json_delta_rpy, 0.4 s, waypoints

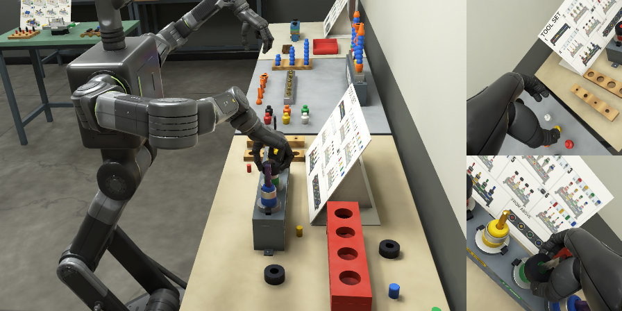R 423 -103 170, -2 0 -100, 97 24 -2, 42, tips 15 17 124, 24 75 125, 6 74 125, -10 43 56, -22 42 51. L 332 449 342, 0 0 -100, -94 34 0, 57, tips 15 -11 124, 24 -83 126, 6 -83 125, -10 -40 66, -22 -40 59. Base. Camera 531 -1297 832, -16 87 -46, 99 14 -7

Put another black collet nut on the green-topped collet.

{"right": {"position": {"x": 1.0, "y": -0.1, "z": -0.4}, "rotation": {"roll": -1.0, "pitch": -0.9, "yaw": -53.0}, "grip": 0.29, "thumb": {"thumb_x": 3.1, "thumb_y": 18.0, "thumb_z": -3.0}, "index": {"index_x": -1.0, "index_y": -8.0, "index_z": -1.0}, "middle": {"middle_x": 0.0, "middle_y": -5.2, "middle_z": -1.1}, "ring": {"ring_x": -0.2, "ring_y": 0.3, "ring_z": -0.4}, "little": {"little_x": 0.8, "little_y": -0.9, "little_z": 0.9}}, "left": {"position": {"x": 0.1, "y": 0.9, "z": -0.4}, "thumb": {"thumb_x": 0.1, "thumb_y": 0.5, "thumb_z": -0.4}, "index": {"index_x": 0.0, "index_y": -0.6, "index_z": 0.0}, "ring": {"ring_x": 0.0, "ring_y": 0.1, "ring_z": 0.0}, "little": {"little_x": 0.1, "little_y": 0.0, "little_z": 0.1}}, "base": {"forward": 0.0, "left": -0.2, "turn_left": 0.0}}
